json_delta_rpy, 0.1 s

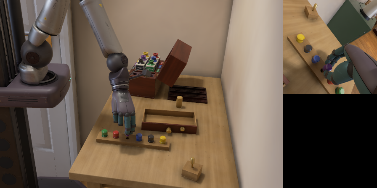R 413 -194 58, 0 0 -100, 24 -97 0, 15, tips 15 33 124, 24 62 125, 6 62 125, -10 41 57, -22 41 52. Base. Camera 443 -1122 667, 1 89 -45, 100 0 3

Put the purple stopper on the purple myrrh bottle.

{"arm": {"grip": 0.00, "thumb": {"thumb_x": 0.0, "thumb_y": 2.2, "thumb_z": 0.0}, "index": {"index_x": 0.0, "index_y": -1.2, "index_z": -0.6}}}
